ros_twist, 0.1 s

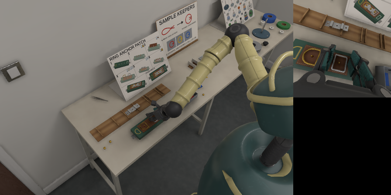R 634 -117 855, 61 -3 -79, -3 -100 1, 48. Camera 69 470 1943, 48 -45 -75, -69 -73 0

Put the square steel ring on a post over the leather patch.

twist: {linear: {x: 0.028, y: 0.015, z: 0.050}, angular: {x: 0.03, y: 0.00, z: 0.09}}
gripper: {position: 0.048}
